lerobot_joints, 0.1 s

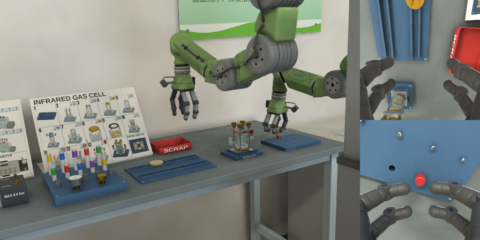R joints 1 6 24 69 146 113 31, 550 -192 39, 11 4 -99, -37 93 0, 23, tips 18 -19 131, 18 20 131, -18 19 130, -18 -19 130. L joints 4 8 49 56 120 148 -64, 561 232 180, 1 0 -100, 100 -1 1, 74, tips 19 45 146, 18 -45 147, -18 -45 146, -18 45 146. Torso joints 838. Base. Camera -702 881 467, 87 -44 -21, -46 -89 -5
{"right_j1.pos": 0.6, "right_j2.pos": 6.0, "right_j3.pos": 23.9, "right_j4.pos": 68.9, "right_j5.pos": 145.5, "right_j6.pos": 112.6, "right_j7.pos": 30.7, "right_grip.pos": 18, "right_thumb_x.pos": 17.9, "right_thumb_y.pos": -19.4, "right_thumb_z.pos": 130.6, "right_index_x.pos": 18.4, "right_index_y.pos": 19.9, "right_index_z.pos": 130.7, "right_middle_x.pos": -18.4, "right_middle_y.pos": 19.4, "right_middle_z.pos": 130.2, "right_ring_x.pos": -18.4, "right_ring_y.pos": -19.1, "right_ring_z.pos": 130.2, "left_j1.pos": 4.1, "left_j2.pos": 7.8, "left_j3.pos": 49.3, "left_j4.pos": 56.0, "left_j5.pos": 119.9, "left_j6.pos": 147.9, "left_j7.pos": -64.4, "left_grip.pos": 59, "left_thumb_x.pos": 18.9, "left_thumb_y.pos": 45.0, "left_thumb_z.pos": 146.3, "left_index_x.pos": 18.4, "left_index_y.pos": -44.8, "left_index_z.pos": 146.5, "left_middle_x.pos": -18.4, "left_middle_y.pos": -44.9, "left_middle_z.pos": 146.5, "left_ring_x.pos": -18.4, "left_ring_y.pos": 45.1, "left_ring_z.pos": 146.1, "t1.pos": 837.9, "forward.pos": 0.0, "left.pos": 0.0, "turn_left.pos": 0.0}

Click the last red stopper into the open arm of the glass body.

{"right_j1.pos": 0.6, "right_j2.pos": 6.2, "right_j3.pos": 23.5, "right_j4.pos": 68.7, "right_j5.pos": 145.9, "right_j6.pos": 112.0, "right_j7.pos": 31.2, "right_grip.pos": 14, "right_thumb_x.pos": 18.9, "right_thumb_y.pos": -15.4, "right_thumb_z.pos": 130.6, "right_index_x.pos": 18.4, "right_index_y.pos": 15.9, "right_index_z.pos": 130.6, "right_middle_x.pos": -18.4, "right_middle_y.pos": 16.4, "right_middle_z.pos": 130.2, "right_ring_x.pos": -18.4, "right_ring_y.pos": -15.6, "right_ring_z.pos": 130.2, "left_j1.pos": 4.0, "left_j2.pos": 7.9, "left_j3.pos": 49.2, "left_j4.pos": 56.0, "left_j5.pos": 120.0, "left_j6.pos": 147.8, "left_j7.pos": -64.4, "left_grip.pos": 59, "left_thumb_x.pos": 18.9, "left_thumb_y.pos": 45.1, "left_thumb_z.pos": 146.3, "left_index_x.pos": 18.4, "left_index_y.pos": -45.2, "left_index_z.pos": 146.5, "left_middle_x.pos": -18.4, "left_middle_y.pos": -45.3, "left_middle_z.pos": 146.5, "left_ring_x.pos": -18.4, "left_ring_y.pos": 45.7, "left_ring_z.pos": 146.1, "t1.pos": 837.8, "forward.pos": 0.1, "left.pos": 0.1, "turn_left.pos": 0.0}
